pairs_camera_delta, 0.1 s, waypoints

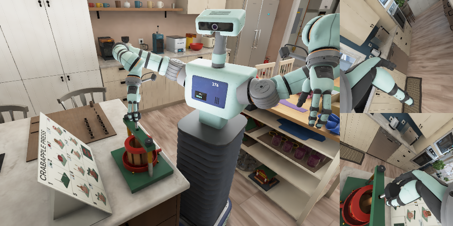R -138 4 744, 0 87 49, -9 49 -87, 43, tips 10 15 106, 22 70 107, 2 71 108. L 340 -1 456, -1 87 49, 26 -47 84, 81, tips 13 10 103, 18 -89 104, 3 -90 105. Base. Camera 644, 1 -87 -49

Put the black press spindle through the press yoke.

R: position x=+0 y=+2 z=+1 grip=-14 thumb thumb_x=+1 thumb_y=+20 thumb_z=-3 index index_x=-1 index_y=-9 index_z=-1 middle middle_x=+1 middle_y=-10 middle_z=-1 | L: position x=+0 y=+0 z=+0 rotation rx=+0.0 ry=+0.5 rz=+0.2 | base forward=+0 left=+0 turn_left=+0.0
